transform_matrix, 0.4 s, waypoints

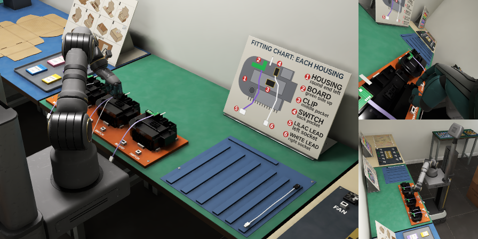R 409 271 114, 0 -7 -100, 0 -100 7, 3, tips 14 27 91, 15 47 92, 5 38 52. Base. Camera -541 -1069 1079, 57 61 -55, 72 -69 -1
matrix: 1.000 0.001 0.004 0.409 0.001 -0.997 -0.073 0.271 0.004 0.073 -0.997 0.114; gripper: 0.003; thumb: 0.014 0.027 0.091; index: 0.015 0.047 0.092; middle: 0.005 0.038 0.052
base: 0.000 0.000 0.000

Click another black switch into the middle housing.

matrix: 1.000 0.010 0.008 0.468 0.010 -0.998 -0.067 0.280 0.008 0.067 -0.998 0.090; gripper: 0.000; thumb: 0.015 0.035 0.087; index: 0.017 0.041 0.089
